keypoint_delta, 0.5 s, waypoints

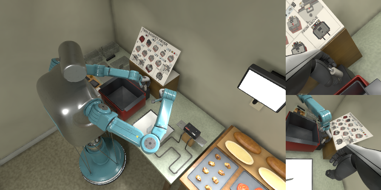R 118 1008 744, 0 100 0, -2 0 100, 24, tips 15 27 125, 22 67 126, 5 66 125. L 13 1181 1020, 0 100 0, -71 0 -70, 34, tips 15 -22 125, 21 -71 126, 4 -71 125. Base. Camera 2139, -1 78 62, 100 1 0

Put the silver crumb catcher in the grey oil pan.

R500500500500500495500500504t500501500 L500467500t500500500i500500500m500501500 B500500500
